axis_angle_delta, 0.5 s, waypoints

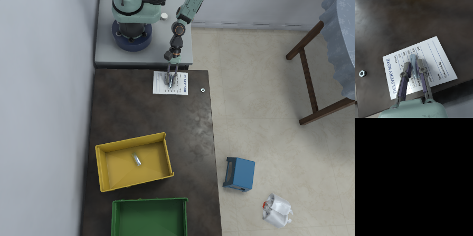R 218 163 28, 65 -10 -75, -16 -99 0, 13. Camera 654 98 878, -30 10 -95, 4 100 9

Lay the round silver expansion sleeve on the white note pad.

position: 0.0 0.1 -0.1; rotation: -0.32 -0.29 0.90 0.5; gripper: 3.0
